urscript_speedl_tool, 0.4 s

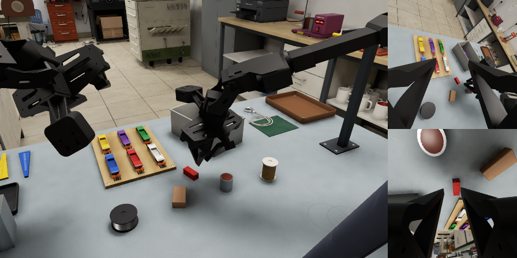R 19 368 527, -24 95 18, -72 -5 -70, 26. L -178 188 475, 22 51 83, 87 -49 7, 51. Camera 428, 0 49 87, 100 0 0

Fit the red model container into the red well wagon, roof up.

speedl(in_tool([0.117, -0.099, -0.164, -0.40, -0.11, 0.07]), a=5) # right
rq_move(153) # right
speedl(in_tool([0.020, 0.052, 0.177, 0.83, -0.48, -0.60]), a=5) # left
rq_move(98) # left
